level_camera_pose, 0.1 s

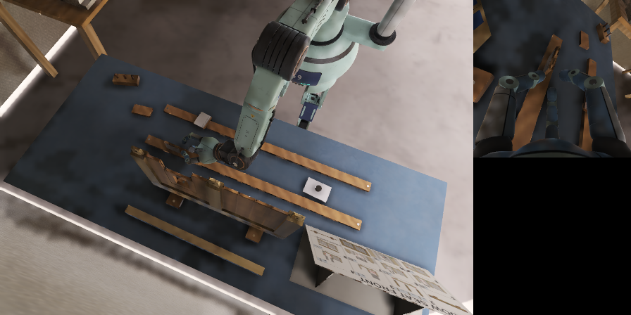R -149 964 435, -77 54 33, 39 0 92, 27, tips 0 -21 147, 19 11 147, -19 11 146. Base. Camera 1026, 3 92 38, 100 -3 0
R463741359423554533539500592027t500500500i500500500m500500500 B500500500

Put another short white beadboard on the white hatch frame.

R461742359423555534540500592028
